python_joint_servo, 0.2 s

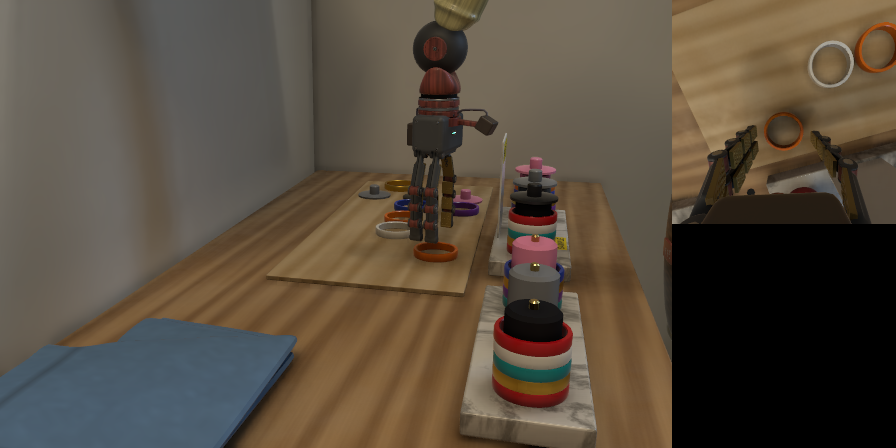R joints 8 22 40 93 1 25 12, 542 -66 61, 0 1 -100, -34 -94 0, 84. Torso joints 317. Base. Camera 505 1030 372, 17 -95 -27, -98 -18 -1
arm.servo_j([0.134, 0.392, 0.702, 1.619, 0.015, 0.429, 0.202])
arm.gripper.move(0.084)
torso.move(0.317)
base.move(0.000, 0.000, 0.000)

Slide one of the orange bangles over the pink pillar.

arm.servo_j([0.134, 0.410, 0.708, 1.608, 0.014, 0.415, 0.202])
